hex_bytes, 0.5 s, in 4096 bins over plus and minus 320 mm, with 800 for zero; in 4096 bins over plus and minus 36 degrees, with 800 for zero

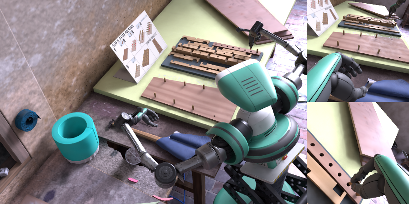R 471 1320 1729, 0 100 -1, 22 1 98, 0, tips 15 37 125, 23 48 125, 7 55 126, -10 40 61, -21 40 55. L -142 1273 1105, 66 75 -4, -4 -1 -100, 31, tips 15 -24 124, 22 -70 126, 4 -70 125, -13 -71 121, -27 -72 109. Base. Camera 1445, -9 71 70, 99 12 0

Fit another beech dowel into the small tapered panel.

9686207828E484E21BFFF7FD8127FB8048058088008008008008008007FD8007FA800800800800800800ABF800800800800800800800800800800800800800800800800800800
